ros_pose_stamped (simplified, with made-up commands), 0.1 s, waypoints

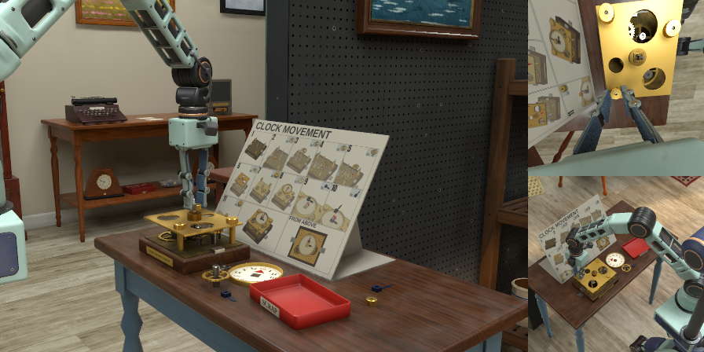R 524 258 103, 1 0 -100, -97 -26 -1, 24. Base. Camera -32 -847 395, 55 81 -19, 83 -56 1
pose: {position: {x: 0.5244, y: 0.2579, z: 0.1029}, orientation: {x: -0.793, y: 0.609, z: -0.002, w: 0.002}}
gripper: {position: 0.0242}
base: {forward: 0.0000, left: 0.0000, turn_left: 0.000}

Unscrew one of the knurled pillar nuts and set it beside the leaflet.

pose: {position: {x: 0.5242, y: 0.2573, z: 0.1025}, orientation: {x: -0.952, y: 0.307, z: -0.002, w: 0.003}}
gripper: {position: 0.0193}
base: {forward: -0.0007, left: -0.0006, turn_left: 0.000}
